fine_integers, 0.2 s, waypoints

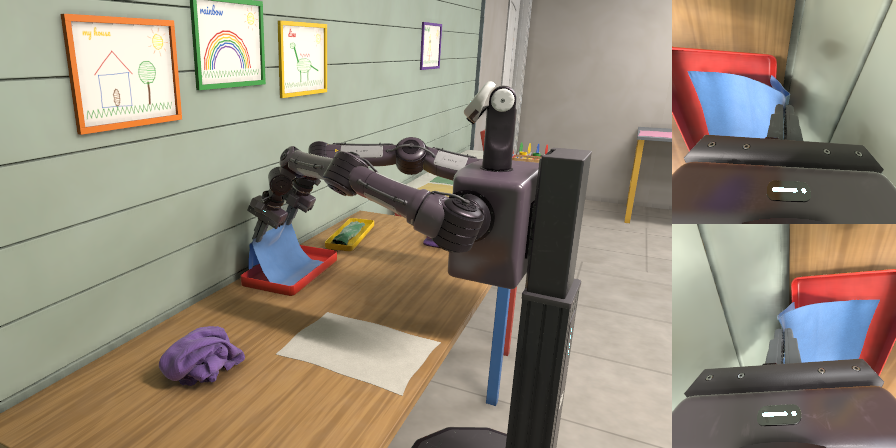R 769 -83 925, 42 5 -91, -90 -11 -42, 2. L 746 108 926, 42 5 -91, 90 11 42, 2. Base. Camera -292 1354 1486, 49 -81 -31, -86 -52 0
76922,-8325,92532,-20890,18484,-4147,234,74618,10823,92631,18729,21050,4637,243,0,0,0

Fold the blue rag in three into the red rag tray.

76870,-8359,92308,-20886,18481,-4153,383,74566,10806,92387,18731,21046,4641,364,1,-1,0
